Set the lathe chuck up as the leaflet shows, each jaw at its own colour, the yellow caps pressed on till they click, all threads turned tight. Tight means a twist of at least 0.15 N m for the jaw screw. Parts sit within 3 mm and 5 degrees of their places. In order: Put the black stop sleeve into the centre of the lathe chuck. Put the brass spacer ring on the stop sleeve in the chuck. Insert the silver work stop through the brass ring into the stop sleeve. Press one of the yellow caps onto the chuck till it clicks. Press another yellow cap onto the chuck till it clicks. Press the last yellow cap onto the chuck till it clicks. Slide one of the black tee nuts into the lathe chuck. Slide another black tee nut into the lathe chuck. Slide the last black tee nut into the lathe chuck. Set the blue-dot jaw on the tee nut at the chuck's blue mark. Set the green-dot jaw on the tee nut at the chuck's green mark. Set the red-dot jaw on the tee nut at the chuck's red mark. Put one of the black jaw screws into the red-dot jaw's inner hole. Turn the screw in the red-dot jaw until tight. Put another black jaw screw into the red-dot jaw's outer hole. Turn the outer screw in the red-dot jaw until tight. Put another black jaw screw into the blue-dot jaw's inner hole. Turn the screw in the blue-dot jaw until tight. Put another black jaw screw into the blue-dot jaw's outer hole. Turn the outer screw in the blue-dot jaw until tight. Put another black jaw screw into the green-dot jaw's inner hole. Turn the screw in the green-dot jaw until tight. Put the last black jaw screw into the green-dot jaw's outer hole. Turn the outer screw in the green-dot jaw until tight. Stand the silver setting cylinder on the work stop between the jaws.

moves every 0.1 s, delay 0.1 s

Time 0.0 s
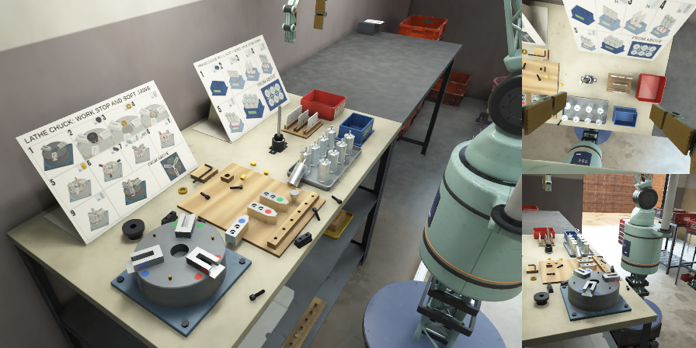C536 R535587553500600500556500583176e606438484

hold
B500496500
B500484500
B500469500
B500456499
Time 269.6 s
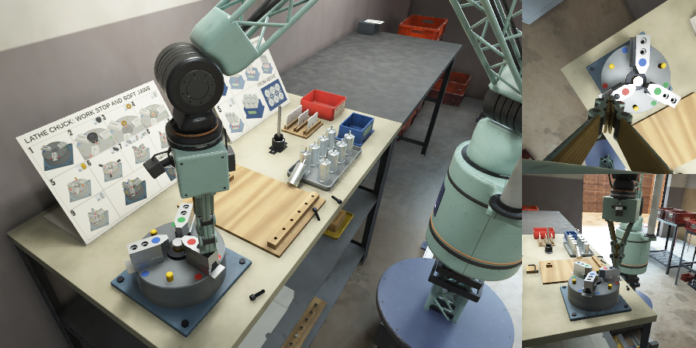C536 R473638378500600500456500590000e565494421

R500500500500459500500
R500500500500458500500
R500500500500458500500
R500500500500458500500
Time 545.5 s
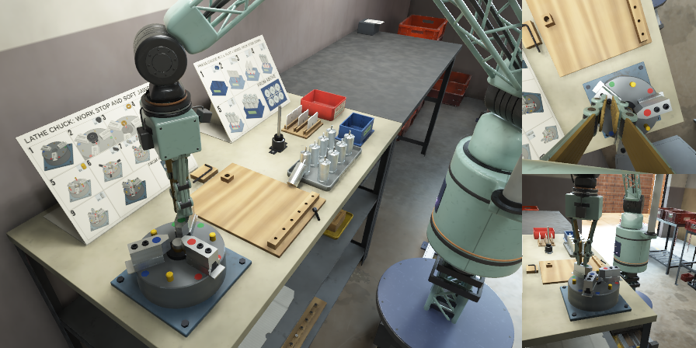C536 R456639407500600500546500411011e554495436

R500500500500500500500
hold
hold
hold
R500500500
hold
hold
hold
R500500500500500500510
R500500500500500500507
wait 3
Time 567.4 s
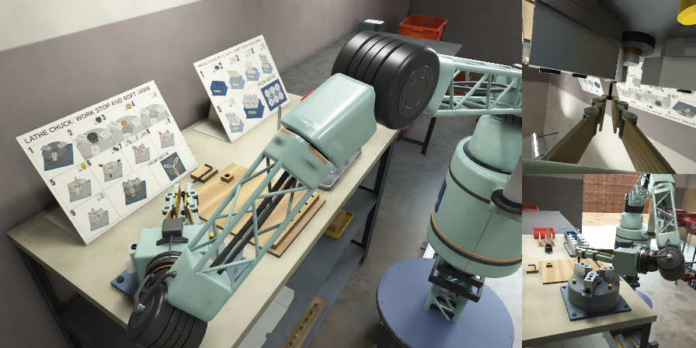C536 R457632408489511599401500489012e545555380

hold
R500502501
R500504501
R500505500
R500505500
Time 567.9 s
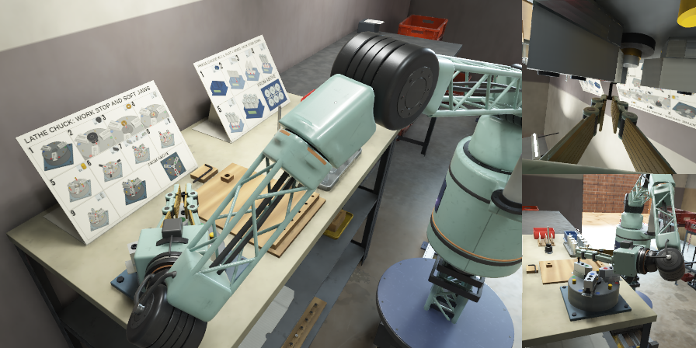C536 R457633408489511599401500489012e544556380

R500506500
R500506500
R500506500
R500505500
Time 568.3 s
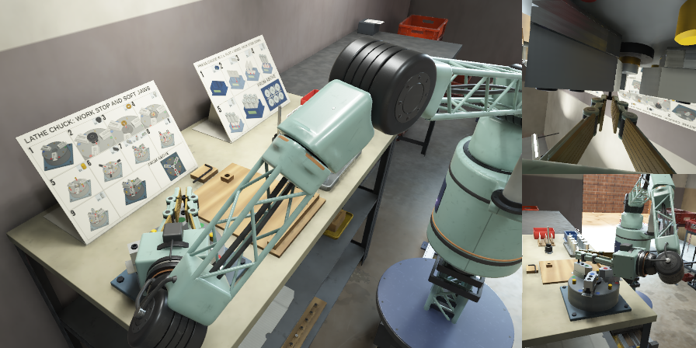C536 R457636408489510599401500489012e544558380

R500505500
R500505500
R500506500
R500505500
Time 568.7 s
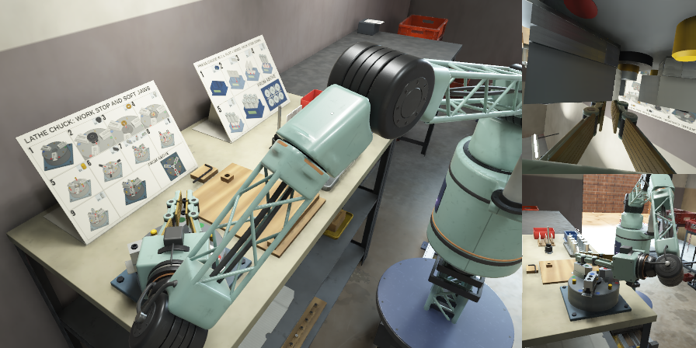C536 R457638408489511599401500489012e544559380

hold
hold
R500500500499500500500
hold
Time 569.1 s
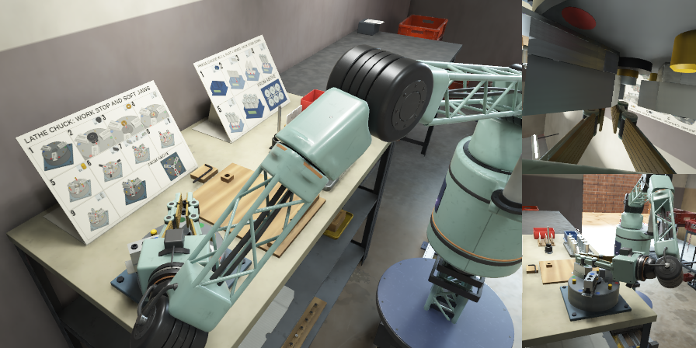C536 R457639408489511599401500489012e543560380

hold
R500500500500500500510
R500500500500500500508
hold
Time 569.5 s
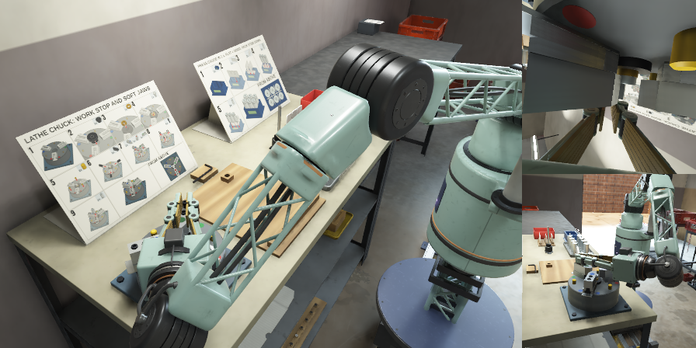C536 R457639408489511599401500489016e543560380

hold
hold
hold
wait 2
R501493500495500499500
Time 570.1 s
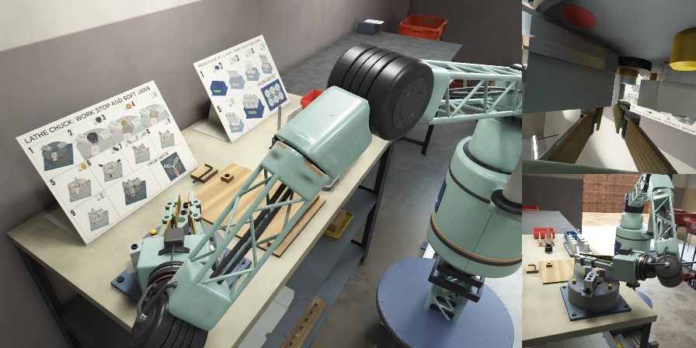C536 R457639408489511599401500489020e543560380

R500487500488500498497
R500485501479499498497
R500493500472499497500
R501496500469498496500
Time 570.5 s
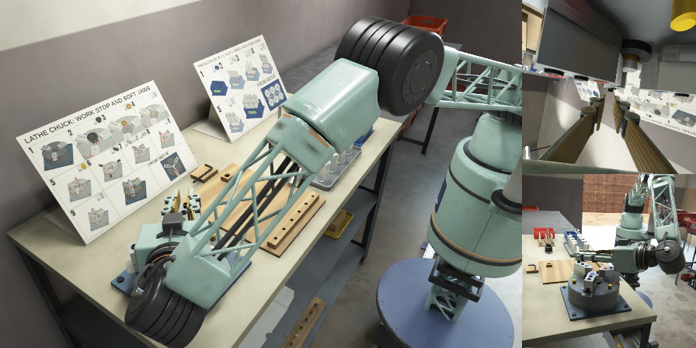C536 R457635408488529595401500488017e547541385

R500496501468495495500
R500497502469493495500
R500498502469491494500
R499500503468489492500
